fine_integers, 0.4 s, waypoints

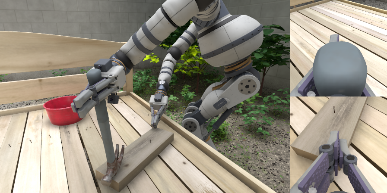R 226 328 80, -6 89 -46, 100 7 0, 0. L 264 749 322, 0 97 -25, 100 0 -1, 0. Camera 14 1058 470, 31 -89 -33, -95 -32 -1
22575,32767,8035,-14852,-15947,-9071,0,26384,74910,32239,-14004,-13872,-10757,0

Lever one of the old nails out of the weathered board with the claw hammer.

22745,32343,6639,-15096,-16150,-8933,500,26548,75043,32029,-14024,-13880,-10746,0
